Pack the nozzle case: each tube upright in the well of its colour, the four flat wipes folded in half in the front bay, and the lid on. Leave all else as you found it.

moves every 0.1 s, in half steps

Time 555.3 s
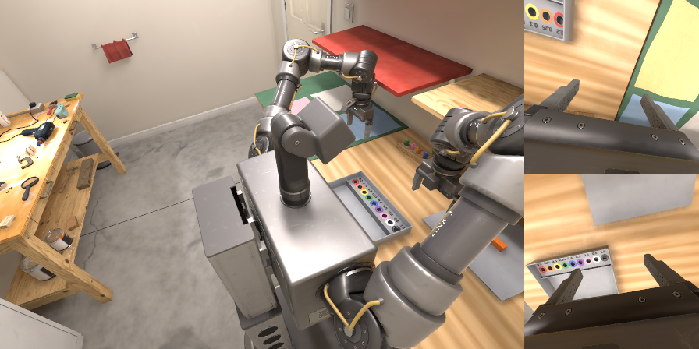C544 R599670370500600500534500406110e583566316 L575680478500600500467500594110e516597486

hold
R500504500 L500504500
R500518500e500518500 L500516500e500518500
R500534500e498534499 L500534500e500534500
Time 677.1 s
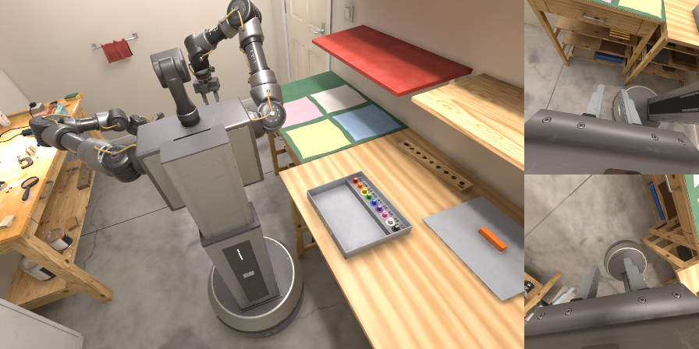C544 R416656533500600500600500496044e475563516 L375682503569569520528500404027e280613452

B511500500
B510500500
B510500500
B510500500
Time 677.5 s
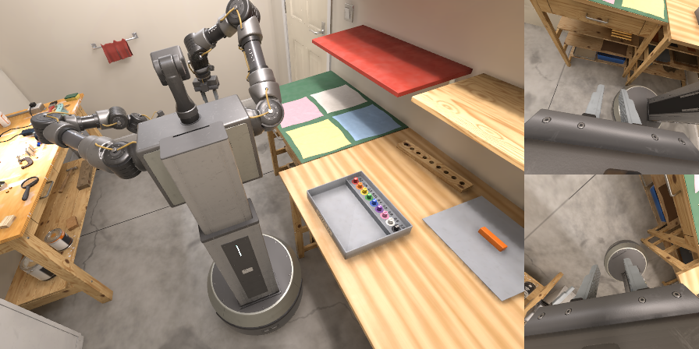C544 R414656538500600500600500496044e473563520 L374682508569569520528500404027e279613457

B510500501
B509500501
B508500500
B508500500
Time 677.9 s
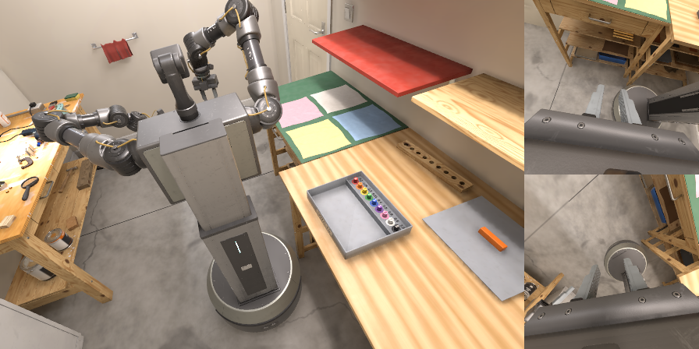C544 R413656541500600500600500496044e472563524 L372682511569569520528500404027e277613460

B507500500
B506500500
B505500500
B505500500
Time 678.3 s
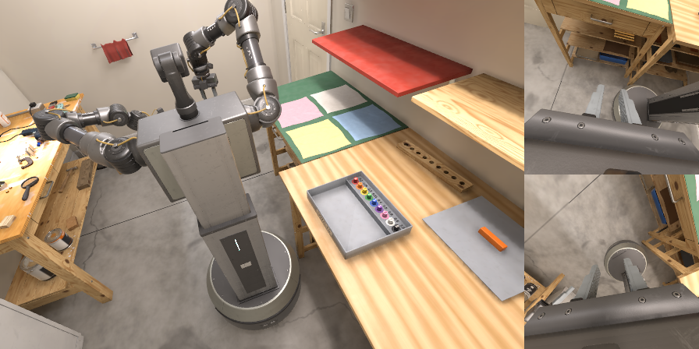C544 R412656544500600500600500496044e471563526 L372682514569569520528500404027e276613463

B504500500
B503500500
hold
B501500500
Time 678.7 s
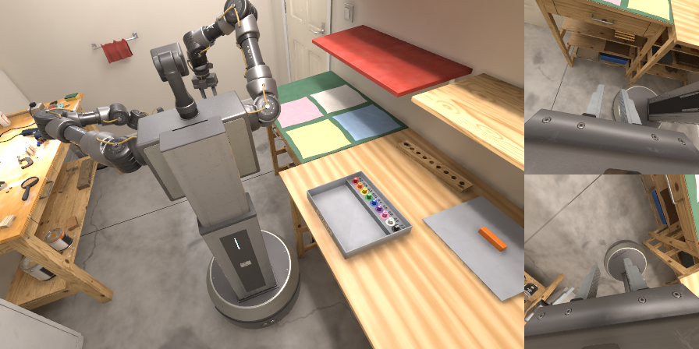C544 R412656545500600500600500496044e471563528 L371682515569569520528500404027e276613464

hold
hold
hold
hold
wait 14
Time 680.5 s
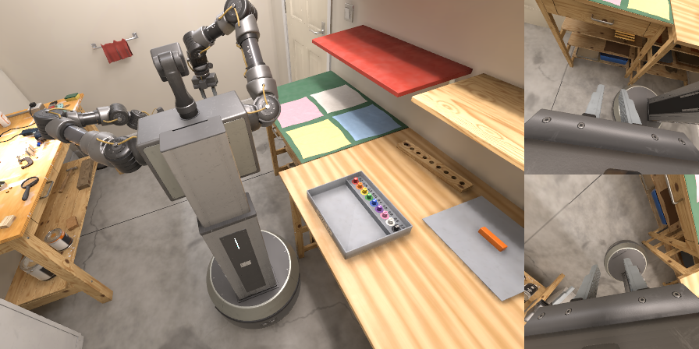C544 R412656545500600500600500496044e471563528 L371682515569569520528500404027e276613464

B500500502
B500500504
B500500504
hold
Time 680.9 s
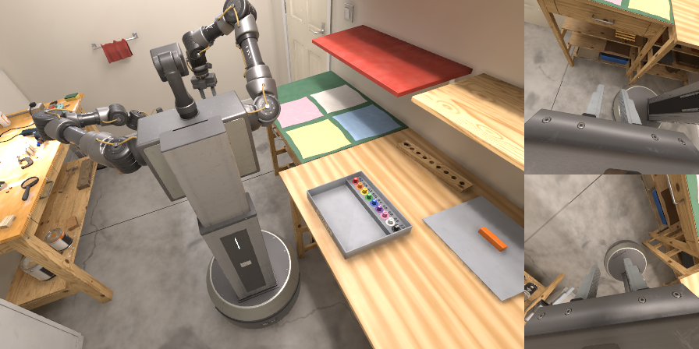C544 R411656545500600500600500497044e470563528 L371682514569569521529500404027e276613463

hold
hold
hold
hold
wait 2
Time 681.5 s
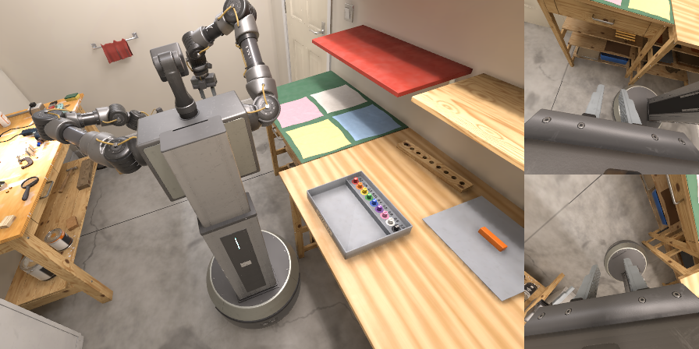C544 R411656545500600500600500497044e470563528 L371682514569569521529500404027e276613463

hold
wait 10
B498500500
B488500500
B472500500
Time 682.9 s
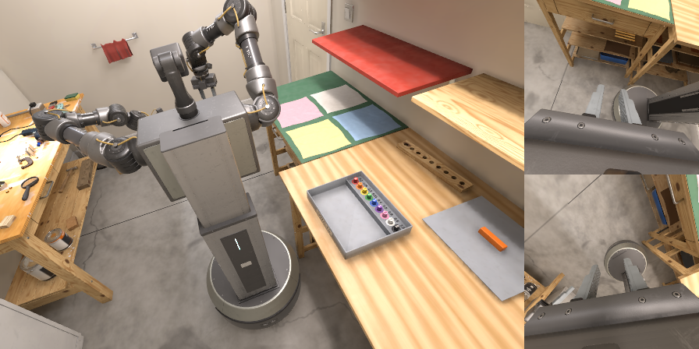C544 R411656544500600499600500497044e471563526 L371682513569569520529500404027e276613461

B458500500
B453500500
B457500500
B469500500
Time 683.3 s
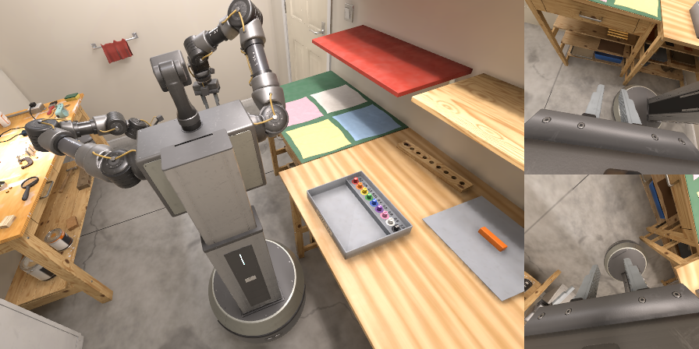C544 R418655524500600500600500497044e476563509 L377681494569569521529501404027e282613444

B485500500
B497500507
B502500521
R497500500 B501500538
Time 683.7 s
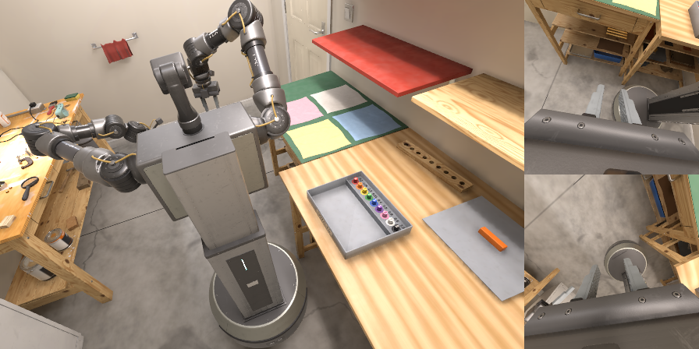C544 R416656522500600500600500500044e475563507 L376682491568570522531500405027e282613436

L498498493 B500500551
L496498492 B500500562
B500500568
R499502502 B500500571
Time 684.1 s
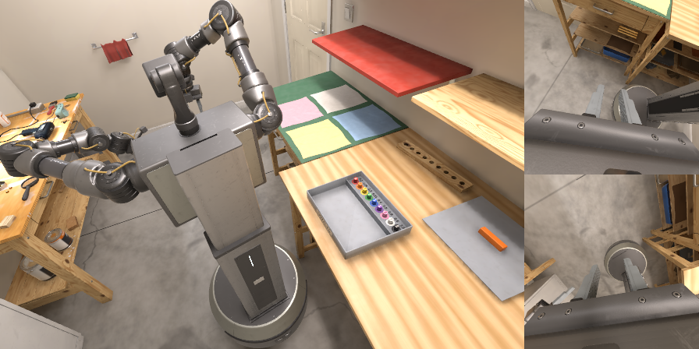C544 R395656516500600500599500517044e456563512 L361682478563569534547500412027e279613409

B500500568
B500500562
R501498498 B500500552
B500500540
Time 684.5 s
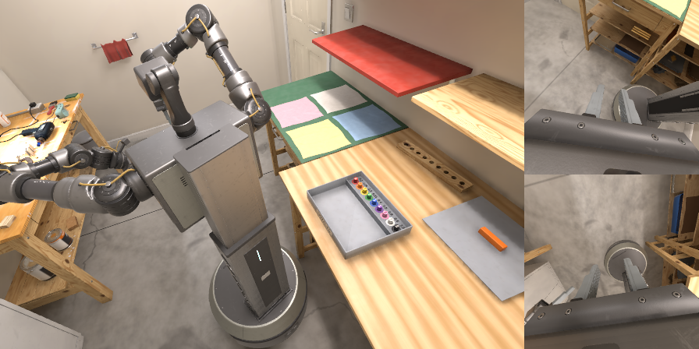C544 R374656507500600500594500535044e435563514 L348682463556569545563500422027e280613380

B500500524
R505500504 L502500504 B500500507
R505500504 B504500493
B511500481
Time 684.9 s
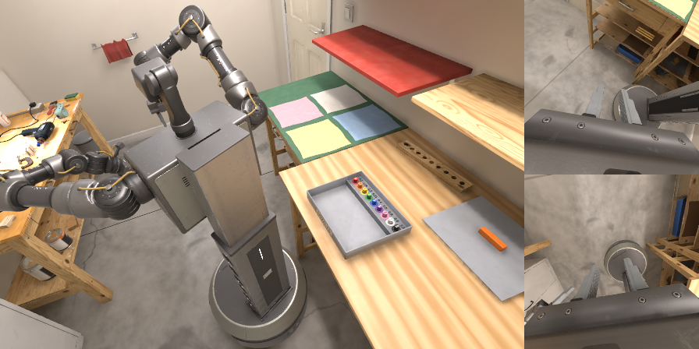C544 R370656504500600500592500539044e431563515 L346682460554569548566500425027e281613375

L502500504 B518500470
R498504506 B525499460
B531499450
L501500506 B536498443
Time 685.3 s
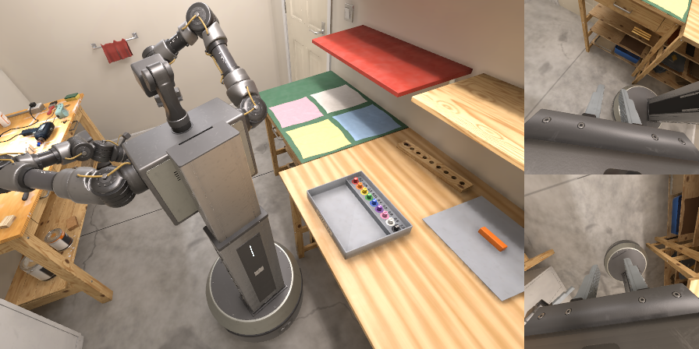C544 R376656519500600500596500528044e437563522 L347682478559569541557500418027e272613400

R503500502 L502500504 B541498435
B544497430
R502500504 B547497426
B548497423
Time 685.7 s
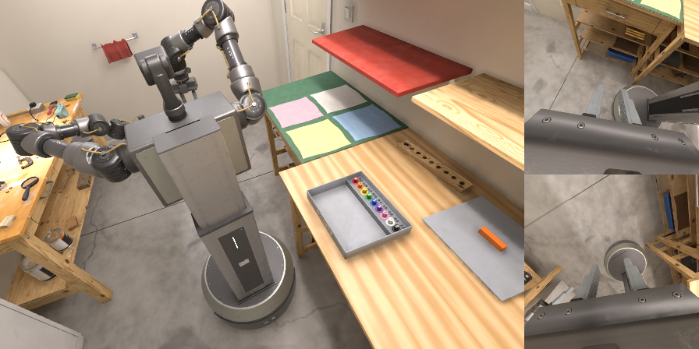C544 R390656544500600500600500508044e451563534 L353682510566569528539500408027e264613449

R503500500 B550496420
B549496420
B550496422
B547497428
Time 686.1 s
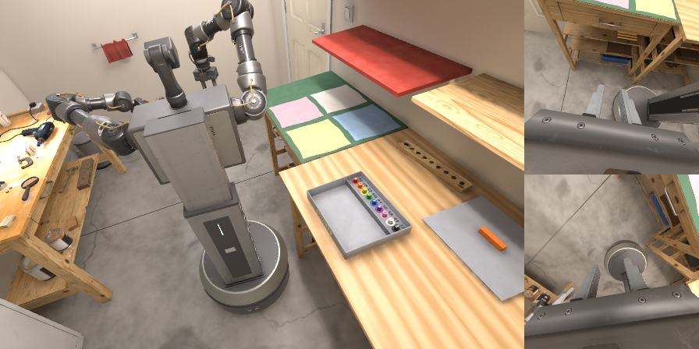C544 R413656568500600500599500483044e469563543 L368682543571569511515500401027e267613506

B543497432
B539497437
B536498444
B530498455
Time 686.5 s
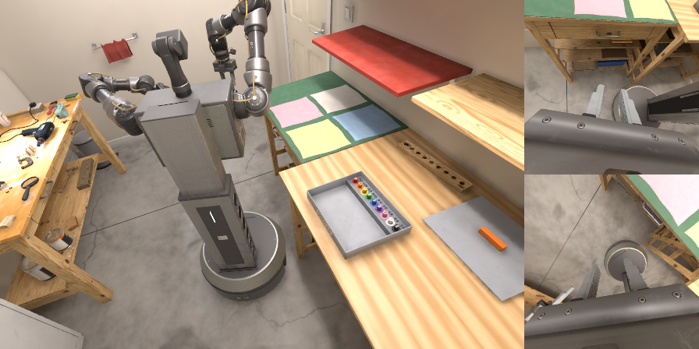C544 R435656583500600500594500465044e485563548 L386682567572569497496500400027e280613549

B523499464
R495498496 B517499473
B510499485
R495496496 L497498495 B504499492
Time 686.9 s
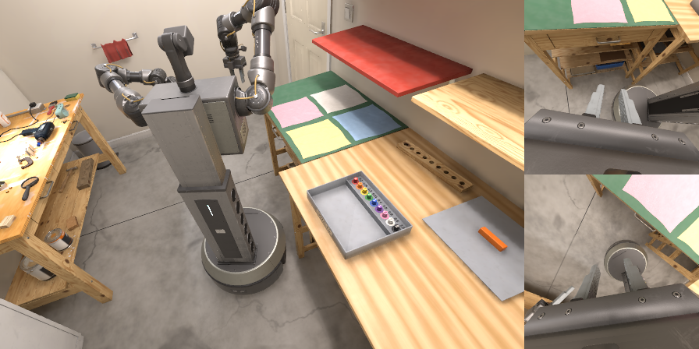C544 R445656588500600500590500457044e492563549 L395682577571570491488500401027e288613568

B500499493
B499499485
B499499473
R506502499 B500499464
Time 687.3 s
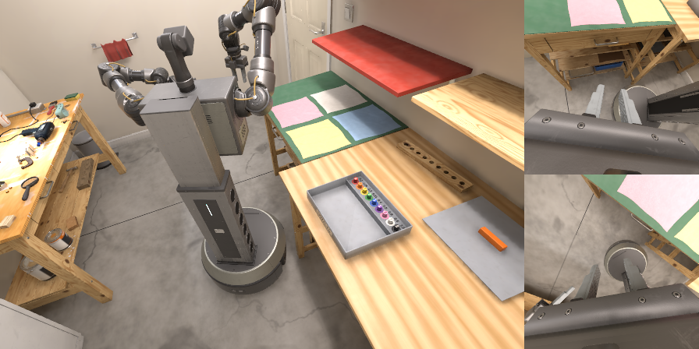C544 R447655587500600500589500455044e495563546 L398682577571569489485500401027e291613572

L504500501 B500499455
B500499448
R501498498 B500499441
R501498498 L501500498 B500499435
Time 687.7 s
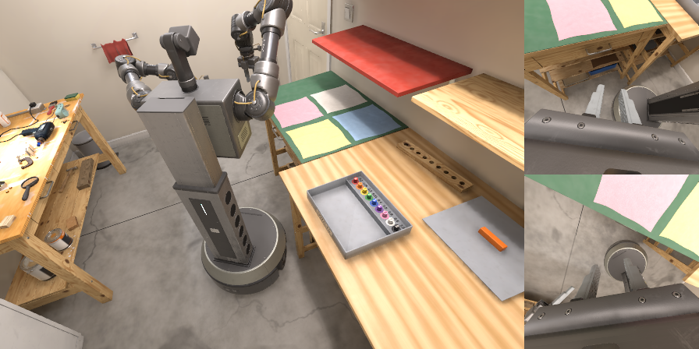C544 R466656579500600500580500441044e505563532 L415682578568569478469500405027e308613590

L503500500 B500499430
B499499425
R501500498 B499499422
B500499419
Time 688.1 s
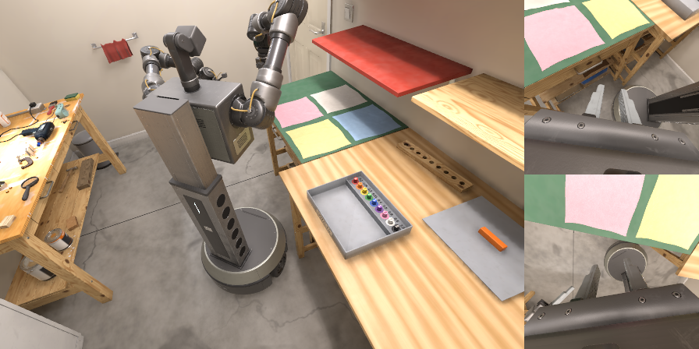C544 R489656565500600500565500424044e516563510 L439682574562569463449500414027e337613609

B500499419
B499499418
B499499420
B499499421
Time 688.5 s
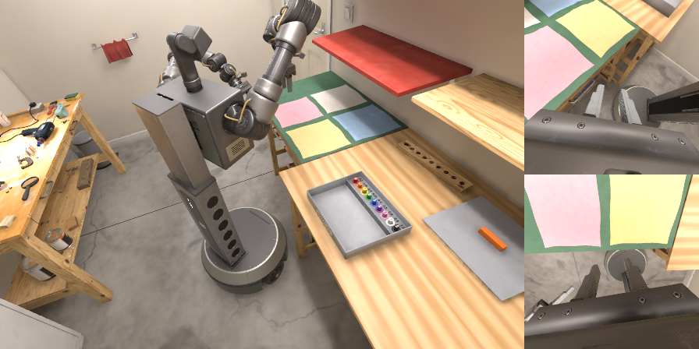C544 R506656546500600500548500412044e522563483 L460682566552569451432500427027e372613623

B499499425
B499499430
B500499435
B500499443
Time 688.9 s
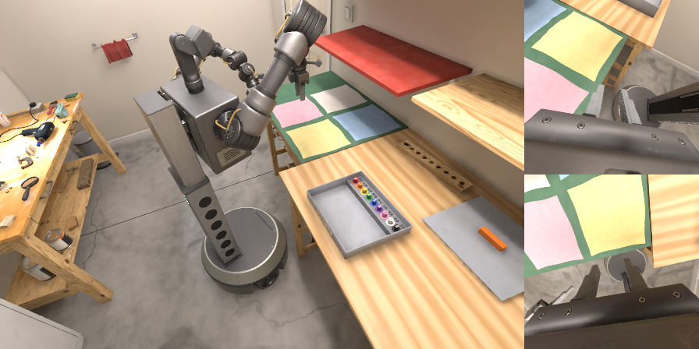C544 R521656520500600500525500403044e522563459 L481682551539570440416500446027e405613628

B499499450
B499499458
B499499466
R499500502 B499499475
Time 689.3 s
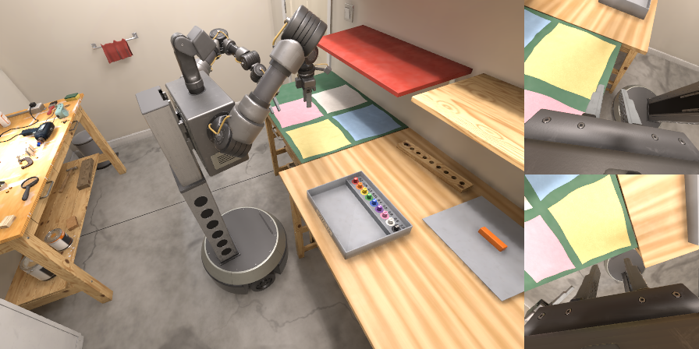C544 R527656505500600500512500401044e519563445 L491682541531570435410500457027e426613627

R500500503 L499500502 B499499485
R499500504 L498500503
hold
hold
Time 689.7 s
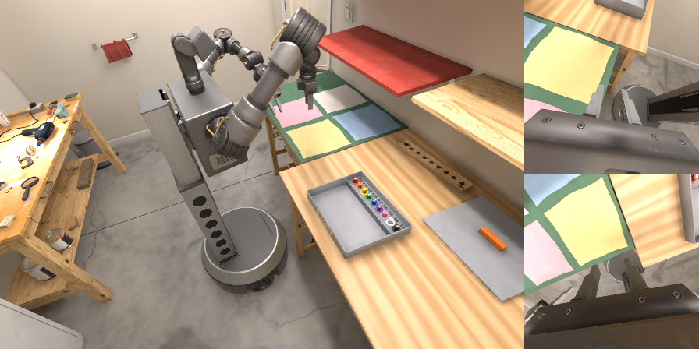C544 R528656503500600500509500400044e518563442 L492682539529569434408500460027e430613627

hold
hold
R501500498500500500496 L501500498500500500513 B500500500
R500502500500506500500 L502500501500498503500
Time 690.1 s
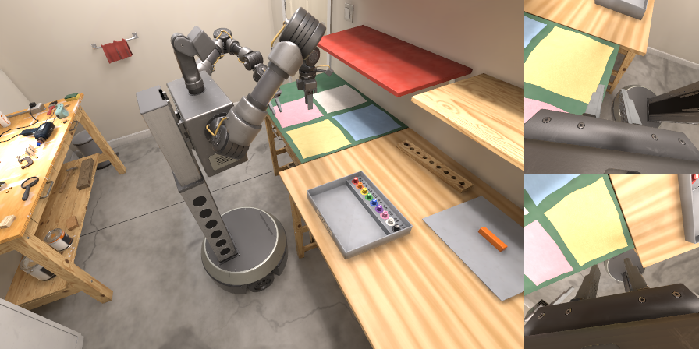C544 R527656503500600500509500400044e518563442 L492682539529569434408500460032e429613627

R500504500500512500500 L504502501501494506500
R503510500500522500500 L509504502501486508500
R506512499500532500500 L512506502500482513500
R506514499500536500500 L513506503500480516500
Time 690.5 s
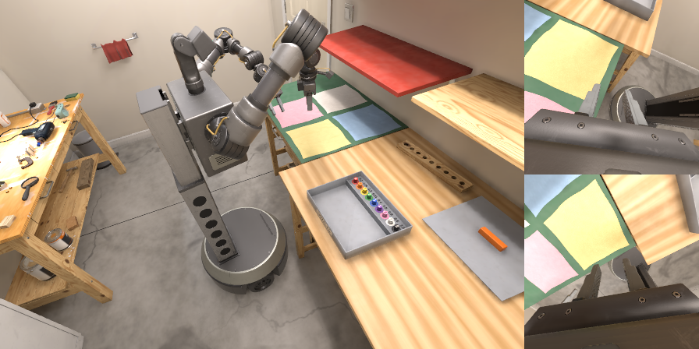C544 R528658503500600500494500400040e520565442 L494683539530572437412494452040e431613626

R506514499500536500500 L513506503500480516500
R506516499500536500500 L513506503500480516500
R506514499500538500500 L513506503500478516500
R507514498500538500500 L513506503502478514500
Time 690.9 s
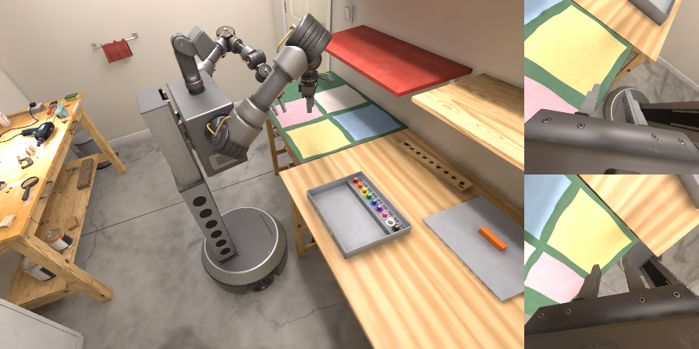C544 R529661503500600500467500406040e523568443 L497684540531575442422485439040e435611624

R507514498500536500500 L513506503502480514500
R506514499501536498500 L515506504500480516500
R503514500500536500500 L513506503500480516500
R504514498500536500500 L510506503500480516500
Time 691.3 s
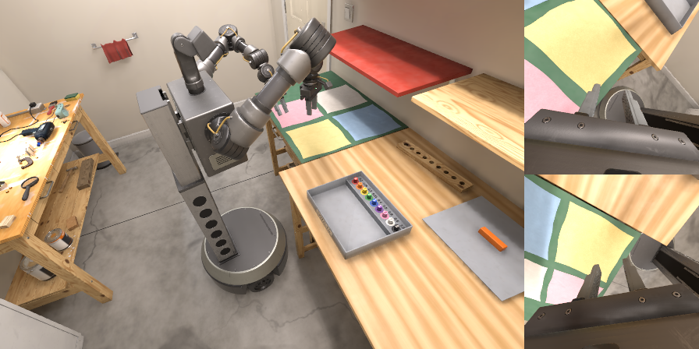C544 R530664502500600500443500418040e526571443 L500686541530579447434477428040e439609622

R506514499500538500500 L513506503500480516500e521486486
R506516499500538500500 L513506503500480516500e522486485
R506516499500536500500 L512506502502480514500e520484485
R506514499500536500500 L512506502502480514500
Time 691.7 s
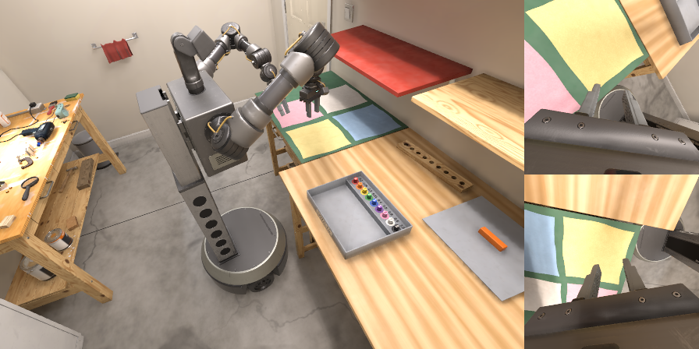C544 R532667502500600500422500437040e528575443 L502687541529583451449470419040e444606619

R506514499500536500500 L512504504500480516500
R506514499500536500500 L512504504500478516500
R506514499501536498500e507508501 L513506503502478514500
R506514499501536498500 L512506502502480514500
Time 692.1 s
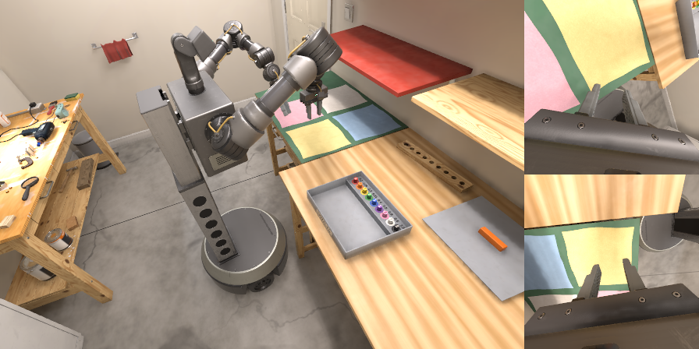C544 R533670502500600500408500460040e530578443 L505688542527586456466466412040e448605616

R504514498500536500500 L512506502500480516500
R504514498500538500500 L512506502500480516500
R506514499500538500500 L513506503500480516500
R506516499500536500500 L510506503500480516500
